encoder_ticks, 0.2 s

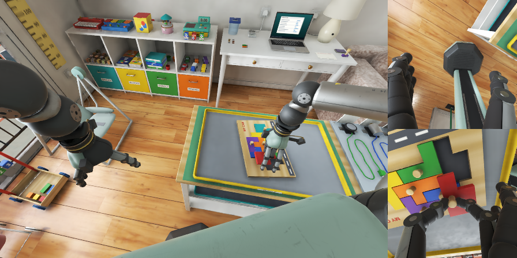R joints 95 79 -114 116 -73 -4 -28, 380 -416 85, -5 3 -100, -90 43 6, 6, tips 0 -13 144, 23 79 144, 0 11 145, -23 78 145. L joints 124 42 -112 138 -73 18 -86, 372 173 256, 0 0 -100, 0 -100 0, 126, tips 0 76 145, 23 -74 147, 0 -74 147, -23 -74 147. Torso joints 737. Base. Camera 127 -20 695, 60 -15 -79, -25 -97 0
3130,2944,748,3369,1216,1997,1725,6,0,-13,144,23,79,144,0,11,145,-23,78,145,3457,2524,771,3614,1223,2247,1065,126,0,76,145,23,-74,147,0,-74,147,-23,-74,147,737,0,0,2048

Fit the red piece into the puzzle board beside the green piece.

3127,3003,753,3350,1206,1994,1637,0,0,9,132,23,78,144,0,-21,126,-23,78,145,3456,2524,770,3613,1222,2247,1064,126,0,76,145,23,-74,147,0,-74,147,-23,-74,147,737,0,0,2048
